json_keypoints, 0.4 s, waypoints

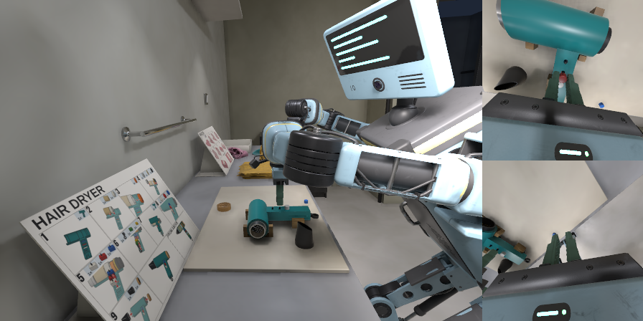R 431 -269 181, 0 0 -100, -40 -92 0, 13. L 487 -13 99, 1 0 -100, 13 -99 0, 15. Base. Camera 441 748 424, 21 -95 -23, -98 -21 -5
{"right": {"points": [430.9, -269.5, 301.2, 437.8, -254.0, 181.3, 424.7, -284.4, 181.2]}, "left": {"points": [485.6, -13.1, 219.1, 489.7, -30.3, 99.1, 485.2, 4.1, 99.1]}, "base": [0.0, 0.0, 0.000]}

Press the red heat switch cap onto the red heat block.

{"right": {"points": [431.0, -269.1, 301.2, 437.8, -253.8, 181.2, 424.7, -284.2, 181.2]}, "left": {"points": [487.2, -13.5, 207.6, 489.5, -27.8, 87.7, 486.0, -0.8, 87.5]}, "base": [-0.1, -0.2, 0.000]}
